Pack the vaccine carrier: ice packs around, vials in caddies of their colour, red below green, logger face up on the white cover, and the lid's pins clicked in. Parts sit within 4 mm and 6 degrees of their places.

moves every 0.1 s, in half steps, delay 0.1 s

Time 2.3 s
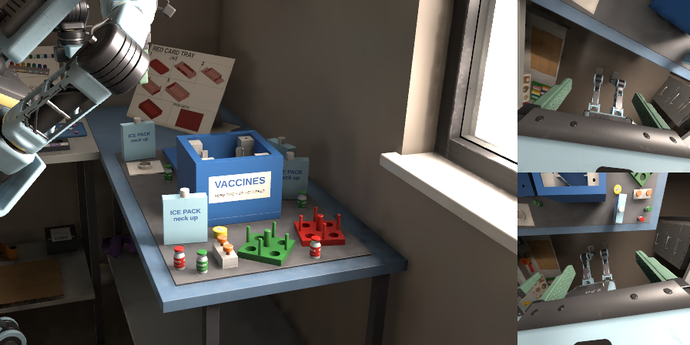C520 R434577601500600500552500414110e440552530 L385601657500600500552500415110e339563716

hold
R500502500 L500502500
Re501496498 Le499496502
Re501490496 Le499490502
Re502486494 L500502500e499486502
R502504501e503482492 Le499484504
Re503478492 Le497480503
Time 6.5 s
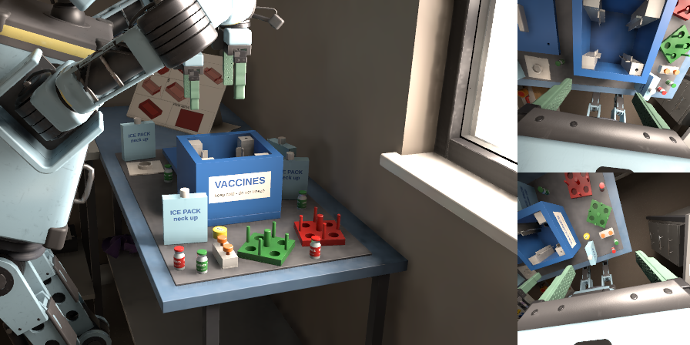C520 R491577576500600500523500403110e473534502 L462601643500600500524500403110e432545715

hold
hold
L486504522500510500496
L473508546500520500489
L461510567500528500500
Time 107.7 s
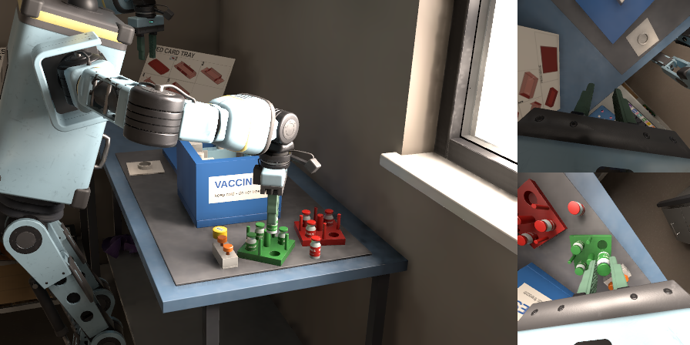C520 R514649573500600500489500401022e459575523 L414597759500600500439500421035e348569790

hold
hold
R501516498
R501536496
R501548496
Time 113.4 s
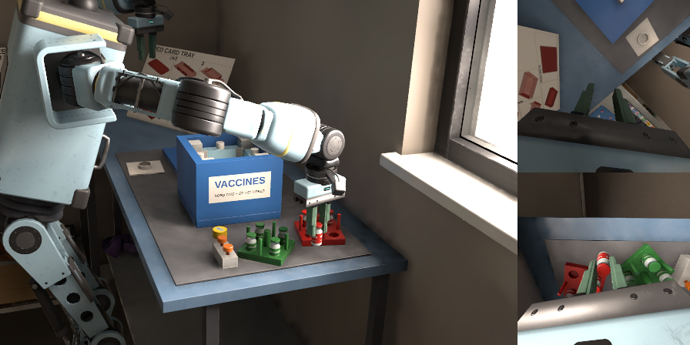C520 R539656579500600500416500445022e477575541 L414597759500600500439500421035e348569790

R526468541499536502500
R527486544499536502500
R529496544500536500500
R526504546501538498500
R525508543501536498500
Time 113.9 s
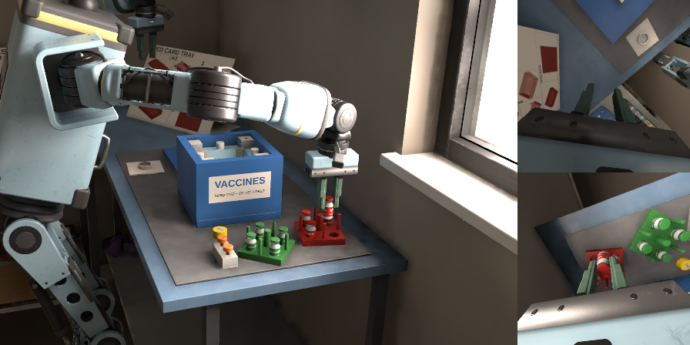C520 R546646590500600500403500475022e483572551 L414597759500600500439500421035e348569790

R521514535500530500500
R516518525500522500500
R508514513500512500500
hold
hold
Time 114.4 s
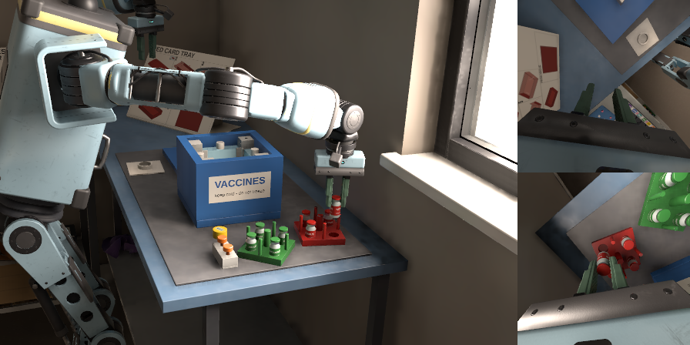C520 R551650599500600500400500500022e488575560 L414597759500600500439500421035e348569790

hold
hold
R500520500
R501538498
R501550498
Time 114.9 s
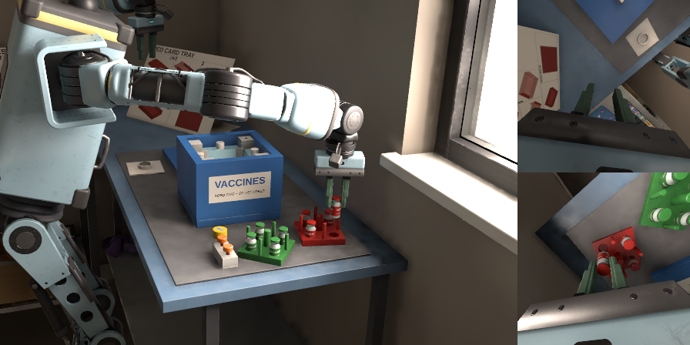C520 R551651599500600500400500500022e488575560 L414597759501600500439500421035e348569790

R502548501501500498500
R500540500
R500528500
R500522500
R500520500e503504510
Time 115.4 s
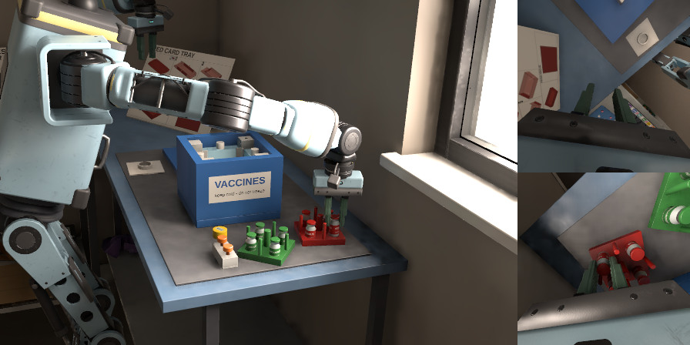C520 R551663599500600500400500500022e489581562 L414597759501600500439500421035e348569790

R500512500
hold
hold
hold
R500500500500500500512
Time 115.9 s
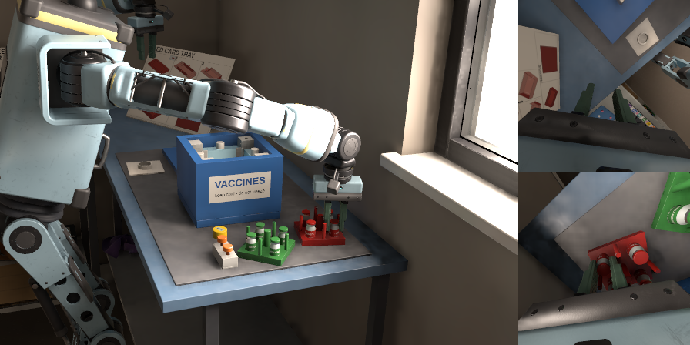C520 R551665599501600500400501500022e489581563 L414597759501600500439500421035e348569790

hold
hold
hold
R500498500
R500484500
R500468500
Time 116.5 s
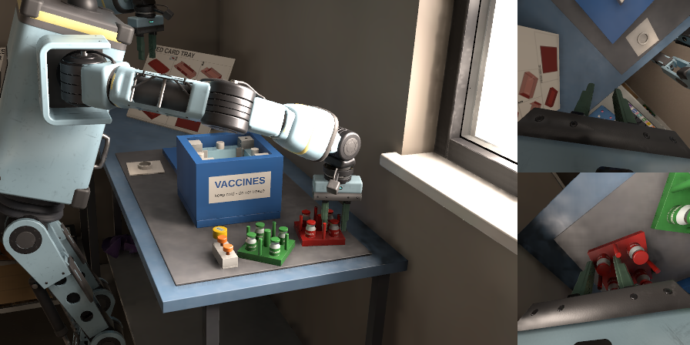C520 R551665599501600500400501500034e489581563 L414597759501600500439500421035e348569790

R500460500
R495458502500496500500
R479462516499488502500
R465472528499482502500
R463488527500482500500
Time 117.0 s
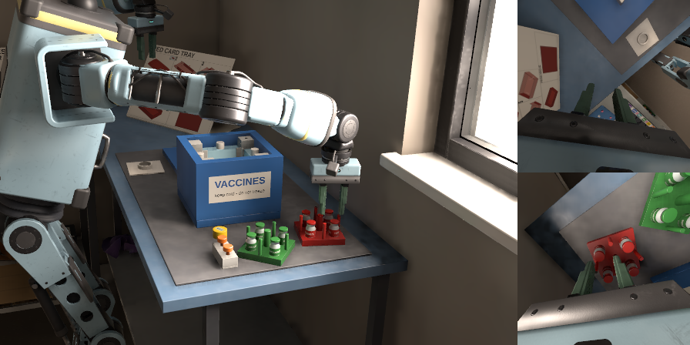C520 R548655601500600500400500494034e488576560 L414597759501600500439500421035e348569790

R471500521500486500500
R484506514499492502500
hold
hold
hold
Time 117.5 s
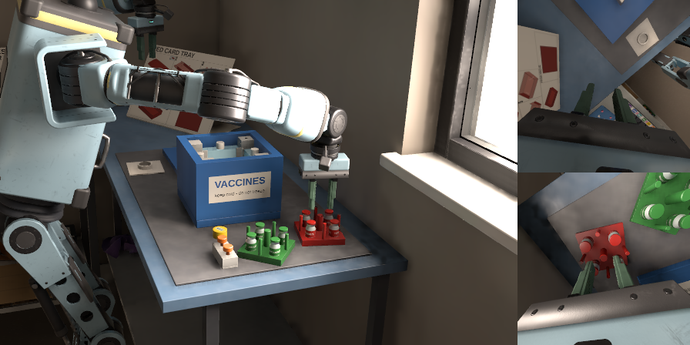C520 R543654605500600500401500485034e487575558 L414597759500600500439500421035e348569790

R498522499
R501544498
R501548498
R500538500
R500520500
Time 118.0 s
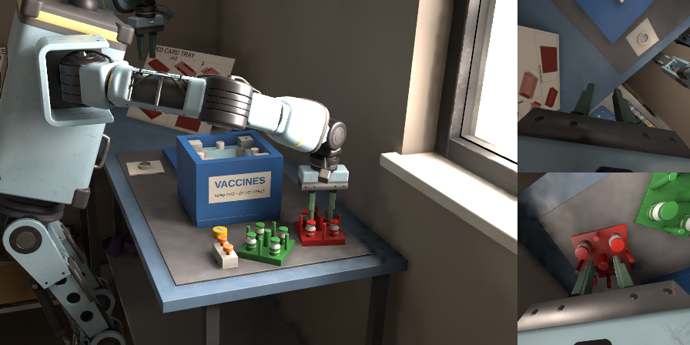C520 R543663605500600500401500485034e488578560 L414597759500600500439500421035e348569790

hold
R500500500501500498500
R500500500501500498466
hold
hold
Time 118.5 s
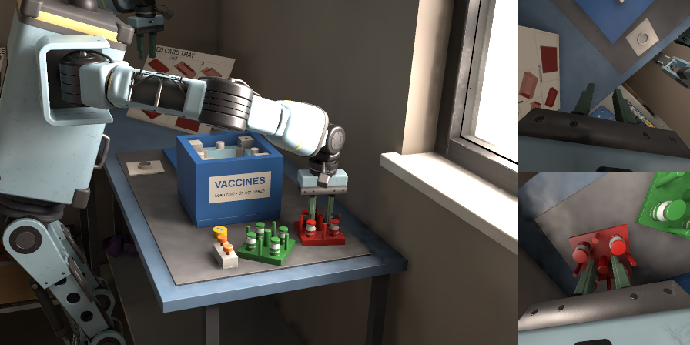C520 R543664605500600500401500485022e488580560 L414597759501600500439500421035e348569790

R500500500
hold
hold
R500486500
R500464500
R502434501e497464490
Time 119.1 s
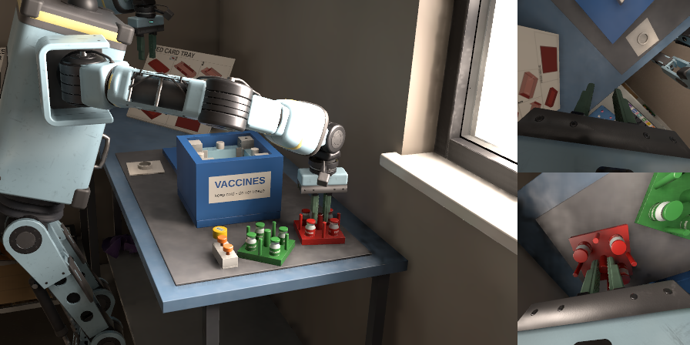C520 R543662605500600500401500485015e488579559 L414597759500600500439500421035e348569790

R497408501
R495394502
R492392505
R480396514499498502500
R468398523
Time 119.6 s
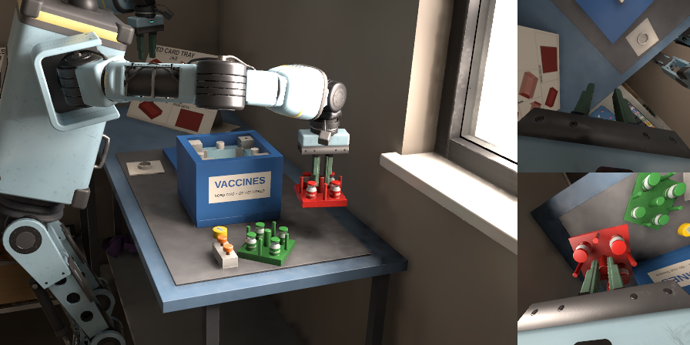C520 R542636606501600500401501485015e485568555 L414597759501600500439500421035e348569790

R454412532500496500500e488456491
R438426543500494500500
R426446552499492502500
R420466556499492502500
R414482561500492500500
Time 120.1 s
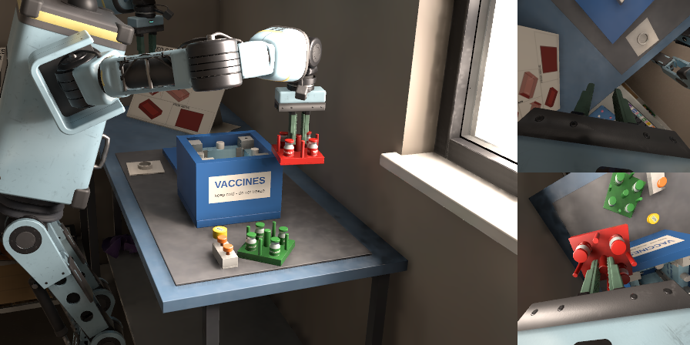C520 R526616617500600500402500480015e483558553 L414597759501600500439500421035e348569790

R412494562500492500500
R412504562499492502500e506482524
R411510564499492502500
R411508564500492500500
R412510562502492501500
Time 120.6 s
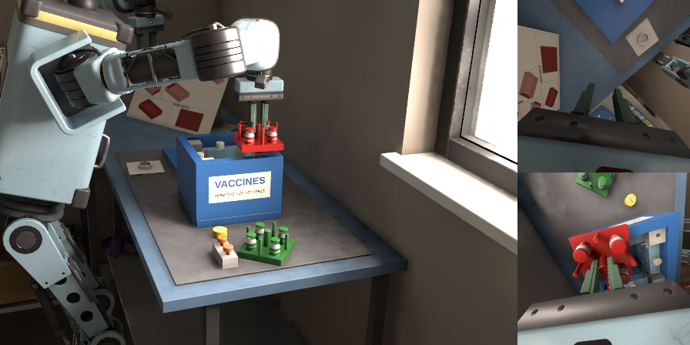C520 R501616634500600499404500472015e484554559 L414597759500600500439500421035e348569790

R421508554502492501500
R438506543499494502500e510488542
R460504528499496502500e506488532
R483500513
hold
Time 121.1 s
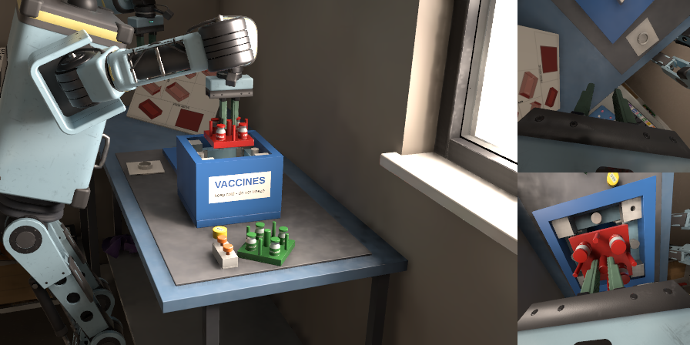C520 R485618646500600499406500467015e487551570 L414597759501600500439500421035e348569790

hold
hold
hold
R503516499503500499500
R503534499
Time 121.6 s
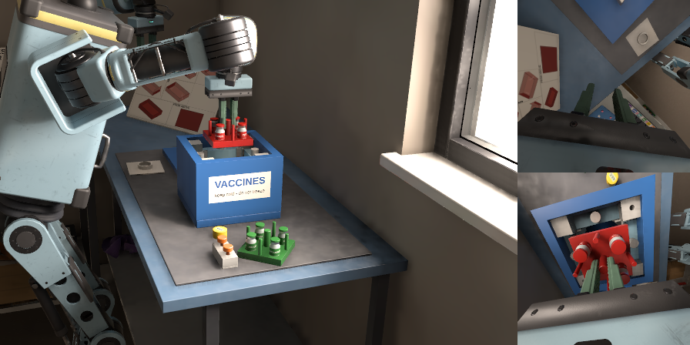C520 R485618646500600500406500467015e487551570 L414597759501600500439500421035e348569790

R503554499
R502568501
R500580500
R500582500e510536512
R500584500e510536514
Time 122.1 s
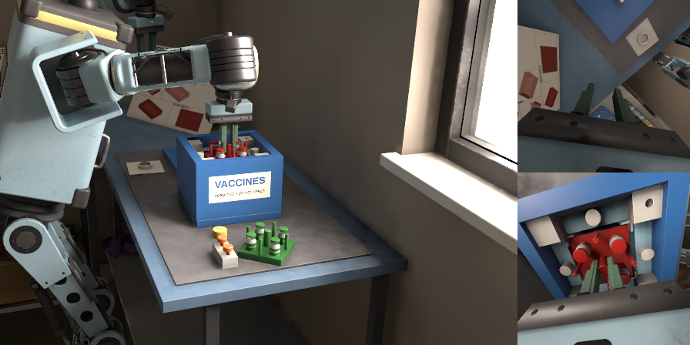C520 R485636645500600500406500467015e490559571 L414597759501600500439500421035e348569790

R502580501e510540514
R500572500e508538513
R500562500e507534511
R502542501e504522508
R500528500
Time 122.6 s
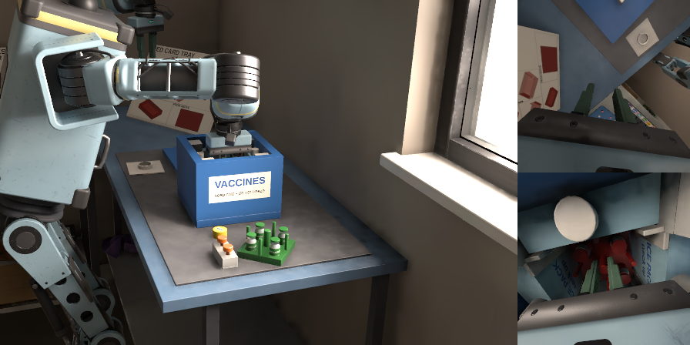C520 R485656645500600500406500467015e492570575 L414597759501600500439500421035e348569790

R500510500
hold
hold
hold
R500502500500500500513
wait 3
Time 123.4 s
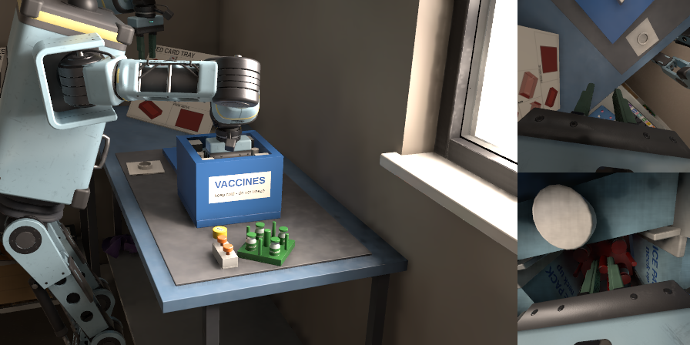C520 R485659646500600500406500467015e492572576 L414597759501600500439500421035e348569790

hold
hold
hold
hold
R500490500
R500470500
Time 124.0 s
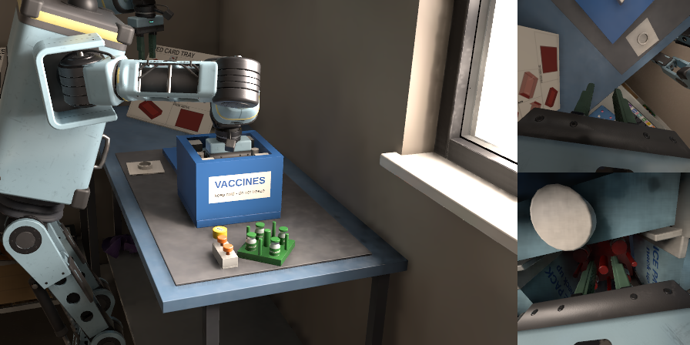C520 R485659645500600500406500467028e492572576 L414597759501600500439500421035e348569790

R500452500
R501440498
R503428491500502500500
R506414483500504500500e485452465
R513410469500510500500e479452452
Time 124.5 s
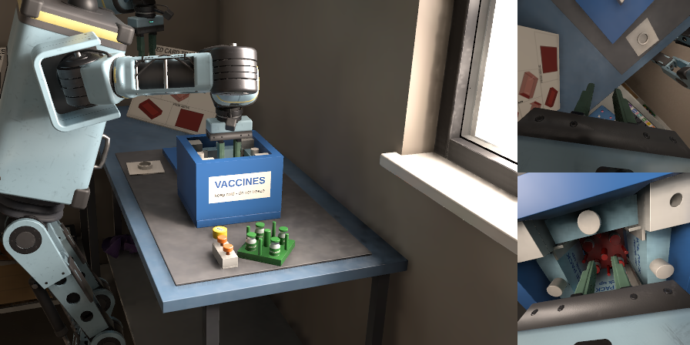C520 R485643644500600500405501468028e491565572 L414597759501600500439500421035e348569790

R520416450500516500500e472462441
R526436433499520502503e468480425
R534454419499524502500e462494416
R537476409500528500500e458504417
R538492405498530499500
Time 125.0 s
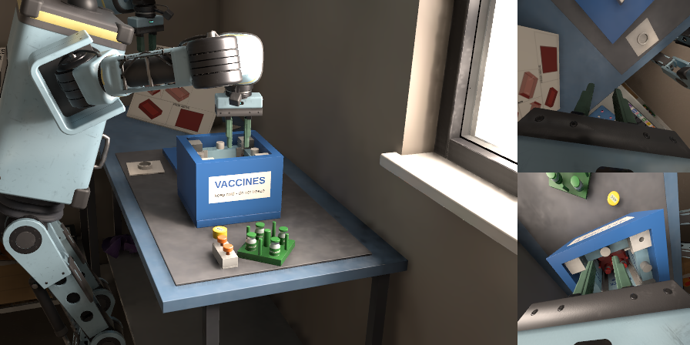C520 R493625627500600501401500486031e483557554 L414597759500600500439500421035e348569790

R540504408498530499500
R540514408497530501500
R540524408499528502503
R537532409500528500500
R535544415498526499500e464526459
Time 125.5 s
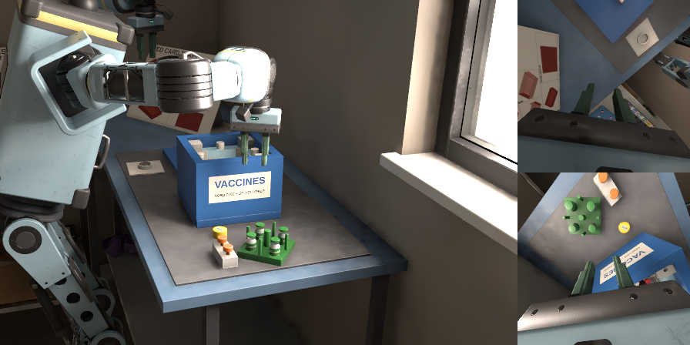C520 R503628601499600500401499514034e471564534 L414597759501600500439500421035e348569790

R533556425498524499500e469522468
R529568438500520500500e480522480
R520582450500516500500
R514582467498510499500
R508570484498506499500
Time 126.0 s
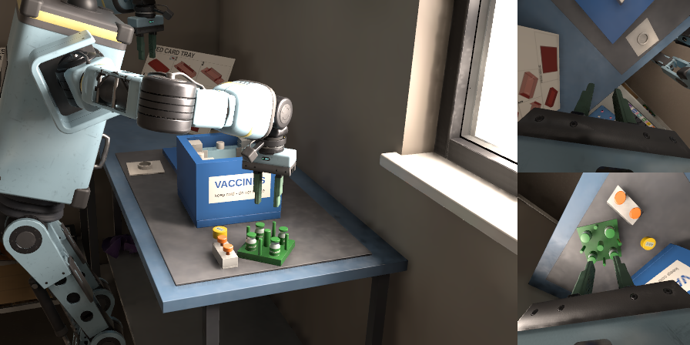C520 R511646583499600500406499533034e463571526 L414597759501600500439500421035e348569790

R503544497501502498500
R500518500
hold
hold
hold
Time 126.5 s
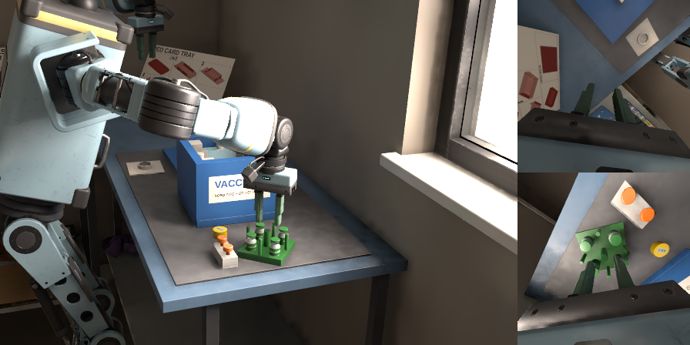C520 R511654582500600500406500534034e464573527 L414597759501600500439500421035e348569790

R498510499
R498522499
R498532499
R498536499
R500534500
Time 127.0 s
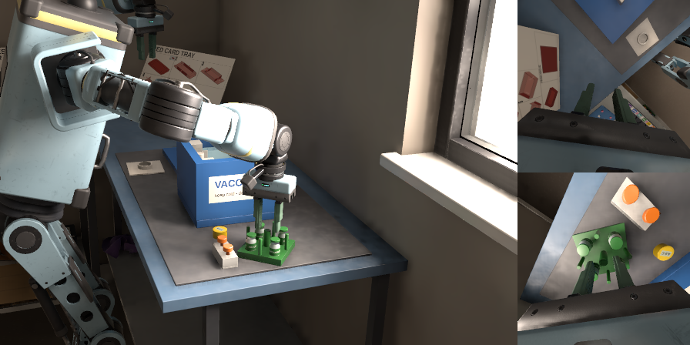C520 R511659582500600500406500534034e465574528 L414597759501600500439500421035e348569790

R500526500
R500514500
hold
hold
R500500500500500500466
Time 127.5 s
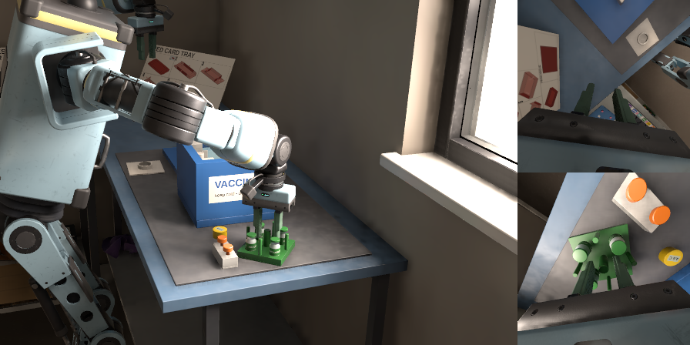C520 R511664582500600500406500534034e467576529 L414597759501600500439500421035e348569790

hold
hold
hold
R500496500
R500476500
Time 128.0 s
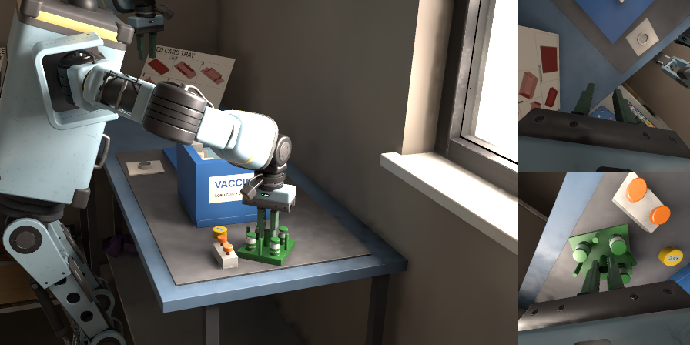C520 R511664582500600500406500534015e467576529 L414597759501600500439500421035e348569790

R500450500
R500422500
R497402501
R495394507499498502500
R493396512497496501500
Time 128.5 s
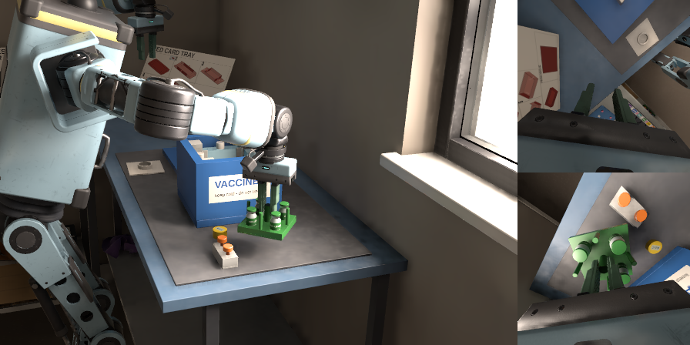C520 R511645582500600500406500534015e463573526 L414597759501600500439500421035e348569790

R491400526500492500500
R483404541500488500500
R475418559500482500500
R470434572500478500500e530464530
R466452583500474500500e539464544
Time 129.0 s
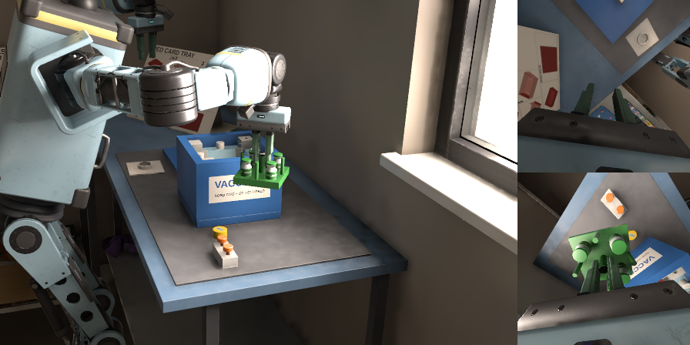C520 R506620593500600500403500522015e464567527 L414597759500600500439500421035e348569790

R462470593500470500500e543464552
R461488596500470500500
R460496598502470501500
R459508596501470503500
R458508598500470500500e544478578
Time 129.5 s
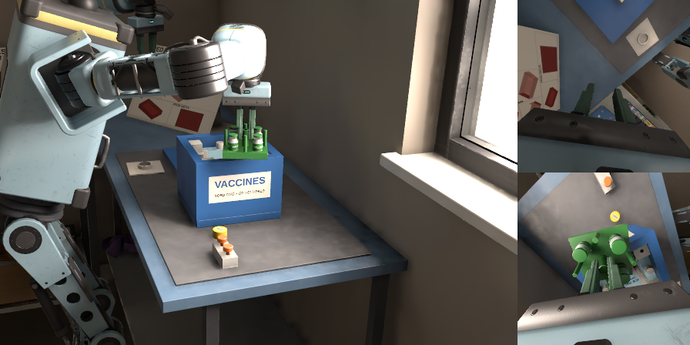C520 R495615619500600500400500495015e476558542 L414597759500600500439500421035e348569790

R458508598500470500500e542480585
R462506595500470500500e536484588
R470506578502476501500e526490575
R475506557502482501500e517494559
R487502529
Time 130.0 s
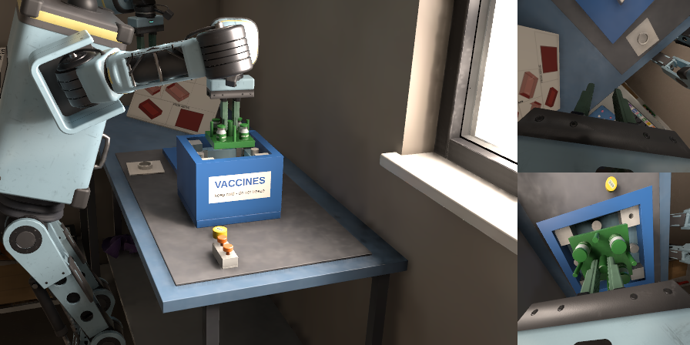C520 R485617643500600499405500469015e487554565 L414597759501600500439500421035e348569790

R497500508500498500500
hold
hold
R500500500
hold
R500512500
